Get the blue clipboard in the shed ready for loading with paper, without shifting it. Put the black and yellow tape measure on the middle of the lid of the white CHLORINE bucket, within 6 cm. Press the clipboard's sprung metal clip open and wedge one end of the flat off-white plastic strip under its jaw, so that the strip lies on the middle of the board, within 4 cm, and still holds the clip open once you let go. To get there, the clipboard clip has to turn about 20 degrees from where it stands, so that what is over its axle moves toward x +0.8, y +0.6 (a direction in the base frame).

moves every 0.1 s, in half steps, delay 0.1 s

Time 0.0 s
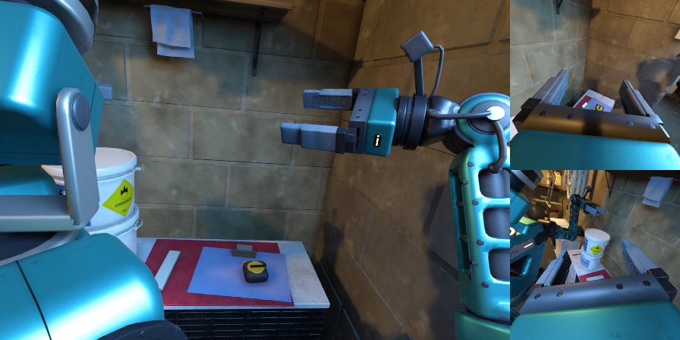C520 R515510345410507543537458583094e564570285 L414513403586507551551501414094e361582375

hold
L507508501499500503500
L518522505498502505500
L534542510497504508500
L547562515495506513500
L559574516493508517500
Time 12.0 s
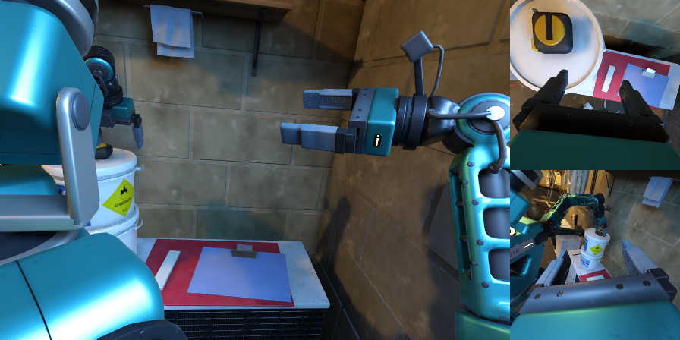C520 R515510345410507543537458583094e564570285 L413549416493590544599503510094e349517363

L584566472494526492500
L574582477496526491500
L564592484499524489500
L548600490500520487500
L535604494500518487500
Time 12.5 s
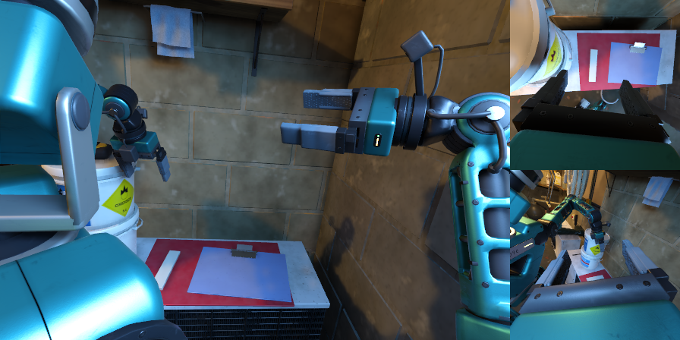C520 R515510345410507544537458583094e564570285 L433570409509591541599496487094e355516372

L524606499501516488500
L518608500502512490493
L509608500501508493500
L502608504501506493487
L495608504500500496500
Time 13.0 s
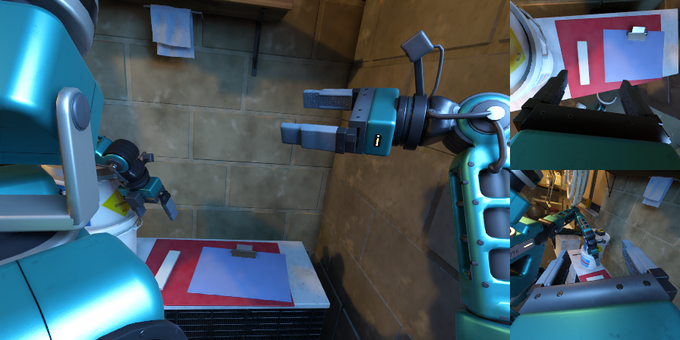C520 R515510345410507544537458583094e564570285 L438599409522589540596487476088e354534378

L492606502497494499488
L489598496495488504500e500632491
L491586491492482511500e516642488
L498566487490478516500
L506546486489476519500
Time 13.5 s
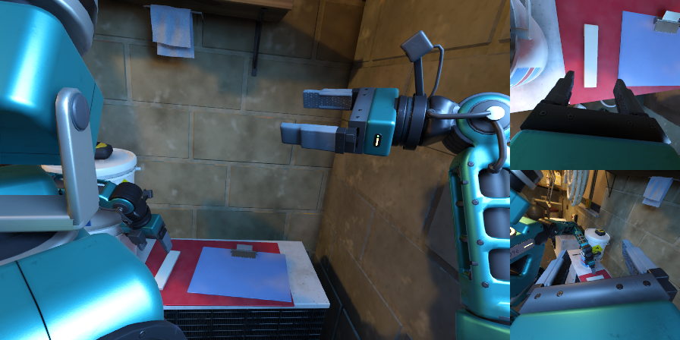C520 R514510345410507544537458583094e564570285 L436625409514592537599490486072e354564378

L509534491490482516500
L508532498494490510497
L504522500495496504500
hold
hold
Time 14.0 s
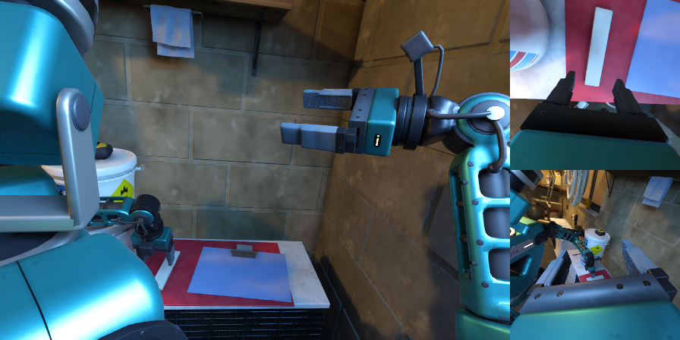C520 R515510345410507544537458583094e564570285 L437633407501595532600500498069e364584377

hold
hold
L499516507500500500496
L500534513502500499489
L500552518
L499562521
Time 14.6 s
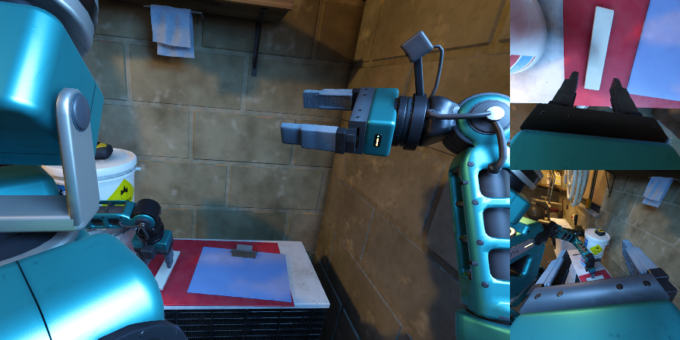C520 R515510345410507543537458583094e564570285 L437638409501595532600500498058e365585377

L500556518500498500500
L500542513
L501534511
L501528511
L501516506
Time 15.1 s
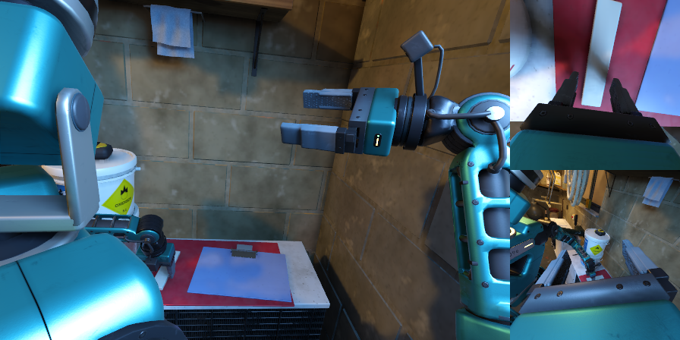C520 R515510345410507543537458583094e564570285 L437652413501595532600500499058e367590375

hold
hold
L499500498500500500470
hold
hold
hold
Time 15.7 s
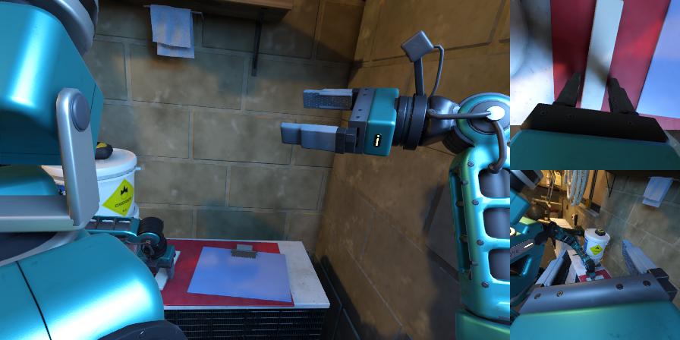C520 R515510345410507543537458583094e564570285 L437653414501595532600500499046e367591374

hold
hold
hold
hold
L501484502
L503466501
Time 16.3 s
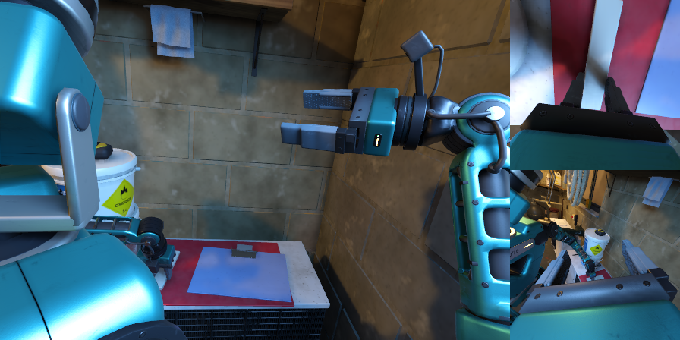C520 R515510345410507543537458583094e564570285 L437652414501595532600500499038e367591374

L517446498
L537438498500502500500
L565458497500504500500
L589484494
L599498494501504502500
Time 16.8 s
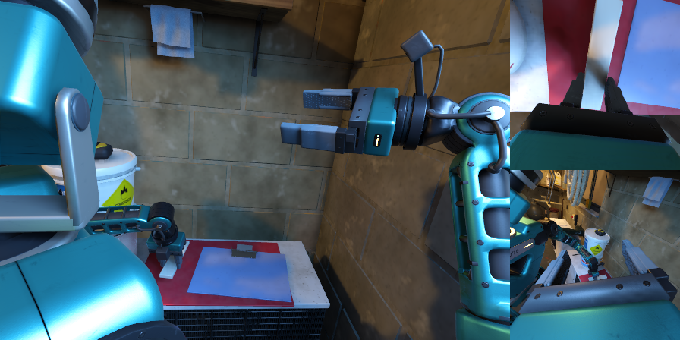C520 R514510345410507543537458583094e564570285 L448640413501595532600500497038e373592378

L601500493e592516528
L601500493502504499500e587490542
L600498495501504497500e586482538
L599498494499504498500e588482530
L599498494500504500500e592484519
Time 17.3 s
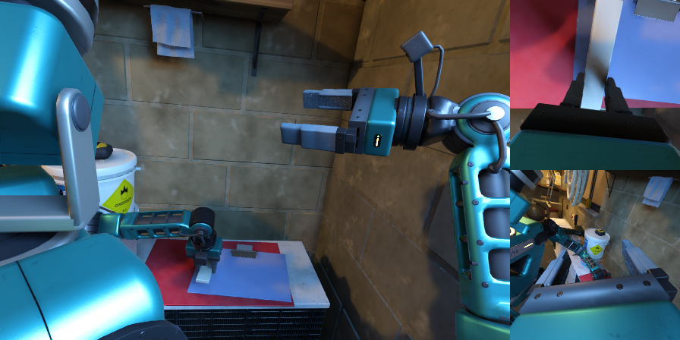C520 R515510345410507544537458583094e564570285 L476640411502594533600500494038e399595386

L599500494500504500500e593490508
L595504493499504498500e589482505
L578518495e572486498
L556530497502502499500
L530538497
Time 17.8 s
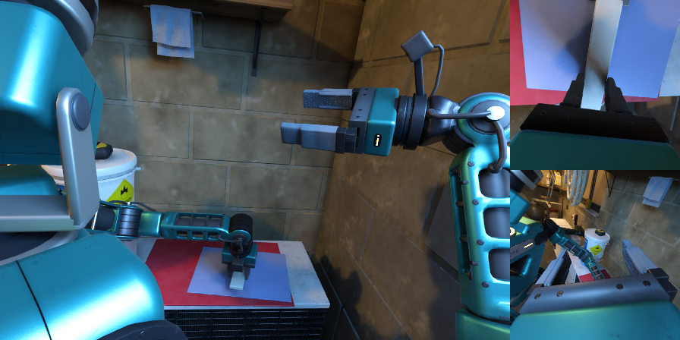C520 R515510345410507543537458583094e564570285 L500643409502595532600501491038e424591388

L508534498
L500522500
hold
hold
hold
L499506498497500499500
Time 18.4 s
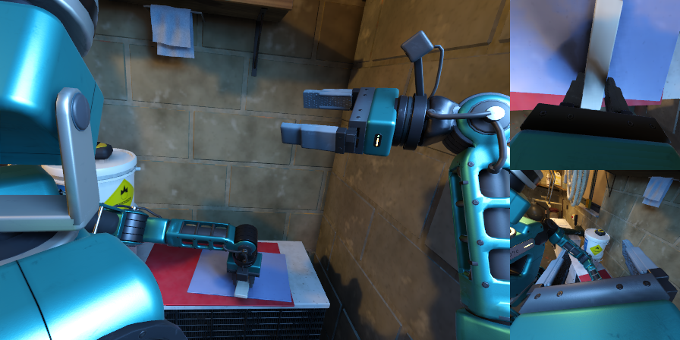C520 R515510345410507543537458583094e564570285 L503649409503594533600500490038e428593386

L499512498
L500514500
L500512500500502500519
hold
hold
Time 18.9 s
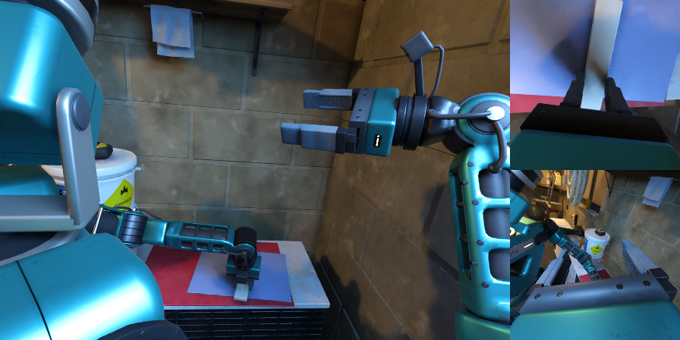C520 R515510345410507543537458583094e564570285 L503652409503595532599500490042e428594385

hold
hold
hold
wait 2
L499484498
L501464502500502500503
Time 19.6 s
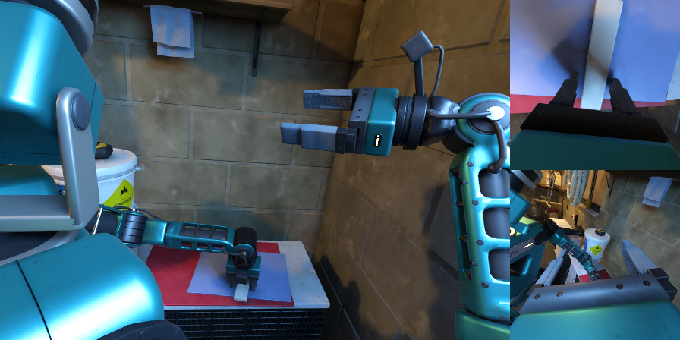C520 R515510345410507543537458583094e564570285 L503651409503595532599500490057e428594385

L503454514501510497500
L502456530503522496507
L502472539505530496500
L501490544505534496504
L501500544505536496500
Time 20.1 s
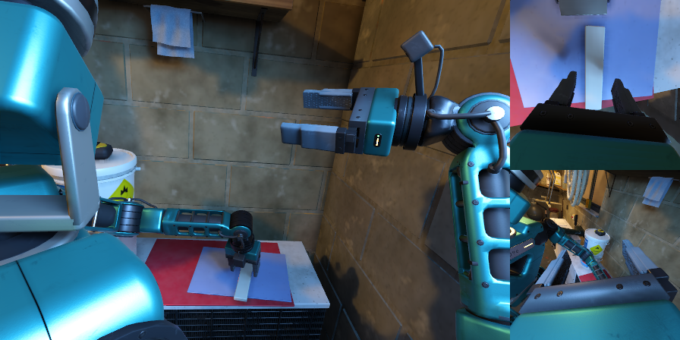C520 R515510345410507543537458583094e564570285 L503642416512594532596497472068e424589390

L501500544505536496504
L501500544505536496500
L503500543506536495504
L501500542506536495500
L501500542505536496504
